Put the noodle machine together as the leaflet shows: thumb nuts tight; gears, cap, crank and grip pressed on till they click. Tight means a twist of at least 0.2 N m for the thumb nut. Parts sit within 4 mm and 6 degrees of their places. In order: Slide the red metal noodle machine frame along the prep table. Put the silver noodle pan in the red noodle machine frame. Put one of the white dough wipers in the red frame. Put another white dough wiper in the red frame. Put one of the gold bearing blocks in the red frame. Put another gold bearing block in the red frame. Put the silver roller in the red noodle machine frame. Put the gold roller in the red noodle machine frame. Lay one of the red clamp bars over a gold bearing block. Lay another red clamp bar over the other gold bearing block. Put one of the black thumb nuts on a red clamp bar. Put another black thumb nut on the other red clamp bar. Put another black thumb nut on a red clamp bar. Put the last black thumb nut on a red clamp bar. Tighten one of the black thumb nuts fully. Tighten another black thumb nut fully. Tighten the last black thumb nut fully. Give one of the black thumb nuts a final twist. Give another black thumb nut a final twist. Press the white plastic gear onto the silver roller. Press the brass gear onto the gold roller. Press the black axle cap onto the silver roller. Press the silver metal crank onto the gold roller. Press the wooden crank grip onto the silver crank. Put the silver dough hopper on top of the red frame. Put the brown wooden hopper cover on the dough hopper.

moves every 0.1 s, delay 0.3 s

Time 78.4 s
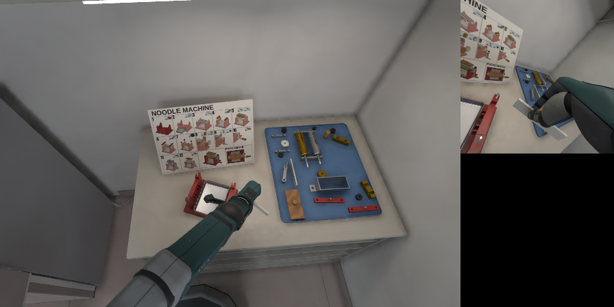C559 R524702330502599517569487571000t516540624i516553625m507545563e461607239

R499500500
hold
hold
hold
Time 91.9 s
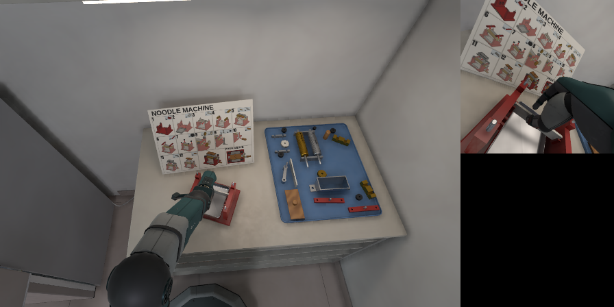C559 R484725354494599513533490594007t515531624i515563625m506544572e466614257

hold
hold
R508500505500505503500t500499500i500501500
R518500510500511507500
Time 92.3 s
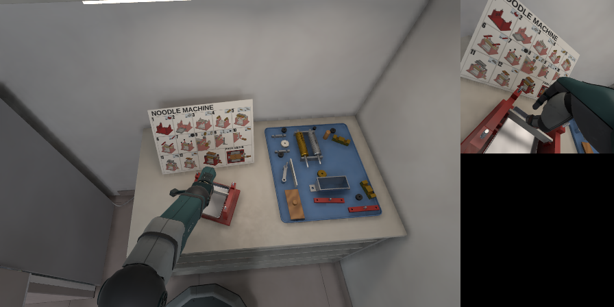C559 R484720354494599513533490594007t515531624i515563625m506544574e466613255

R528501515499514509500
R535501519499516509500
R544501522500518509500
R553501523501520510500
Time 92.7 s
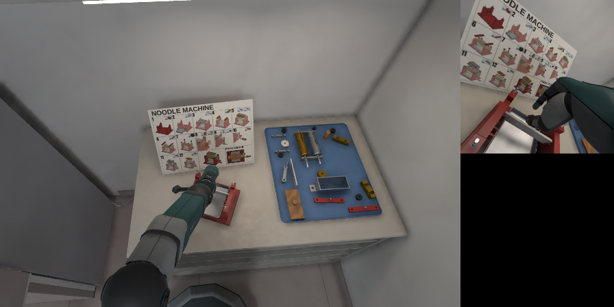C559 R490721358488598513545494589008t515531624i515563625m506544574e468615258

R562502522501521510500
R567503521501522510500
R569504519501522510500
R570505516502522509500
